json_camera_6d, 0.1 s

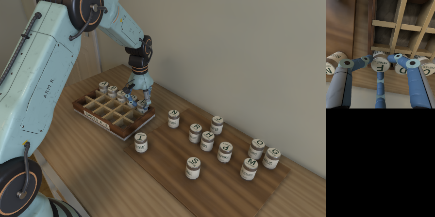R -85 -22 995, 0 78 62, -50 -54 68, 38, tips 0 -27 146, 24 13 146, -23 13 146. Base. Camera 678, 1 -78 -62
{"arm": {"position": [-0.085, -0.022, 0.995], "rotation": [-0.868, 0.308, -0.390, -0.497, -0.544, 0.676], "gripper": 0.038, "thumb": [0.000, -0.027, 0.146], "index": [0.024, 0.013, 0.146], "middle": [-0.023, 0.013, 0.146]}, "base": [0.000, 0.000, 0.000]}

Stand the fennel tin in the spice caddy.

{"arm": {"position": [-0.085, -0.022, 0.995], "rotation": [-0.868, 0.308, -0.390, -0.497, -0.544, 0.676], "gripper": 0.042, "thumb": [0.000, -0.030, 0.146], "index": [0.026, 0.015, 0.146], "middle": [-0.026, 0.015, 0.146]}, "base": [0.000, 0.000, 0.000]}
